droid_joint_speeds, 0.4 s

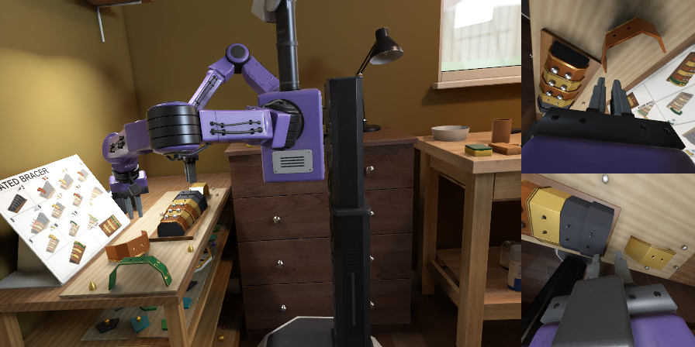R joints 143 16 30 114 -29 -54 30, 443 -125 131, 0 0 -100, 56 -83 0, 26. L joints 105 58 67 108 81 72 143, 507 194 117, 12 -29 -95, 89 45 -3, 14. Torso joints 691. Base. Camera -12 1118 444, 15 -96 -24, -99 -13 -8

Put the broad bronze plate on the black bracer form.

[-0.01, 0.00, 0.00, 0.00, 0.00, 0.01, 0.00, 0.73, -0.10, 0.14, 0.04, 0.27, -0.33, -0.27, 0.89, 0.85, 0.002, 0.000, 0.000, 0.000]
